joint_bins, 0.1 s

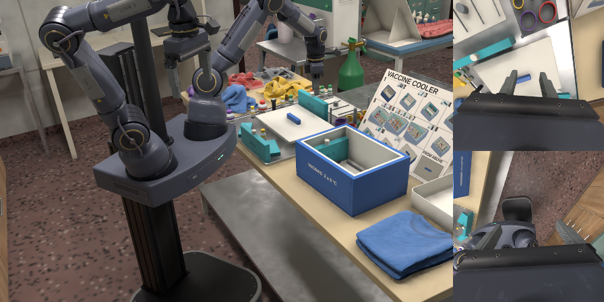R joints -51 -2 -24 85 -19 105 24, 331 -201 504, 0 0 -100, 0 -100 0, 110. L joints 23 30 -53 90 20 54 -44, 270 607 177, 0 0 -100, 55 -84 0, 44. Torso joints 582. Base. Camera 1026 -990 883, -54 69 -48, 82 57 -10

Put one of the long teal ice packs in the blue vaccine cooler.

128 128 128 128 128 128 128 255 141 133 129 118 135 133 131 103 128 128 128 128
